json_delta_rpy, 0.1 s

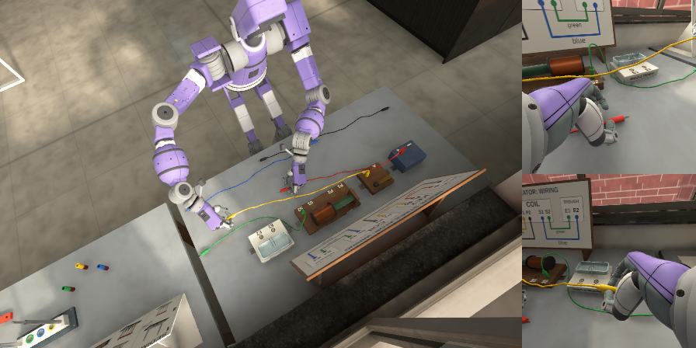R 638 -410 126, 7 59 -81, 99 -12 0, 1, tips 18 34 106, 19 56 108, 7 45 62, -10 43 56. L 595 -143 20, -7 -54 -84, -99 12 0, 14, tips 17 -27 107, 18 -67 108, 6 -44 74, -10 -40 66. Base. Camera 1053 -364 1158, -45 12 -88, 46 88 -12

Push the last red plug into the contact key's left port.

{"right": {"grip": 0.00}, "left": {"position": {"x": -0.6, "y": -2.2, "z": -4.9}}}
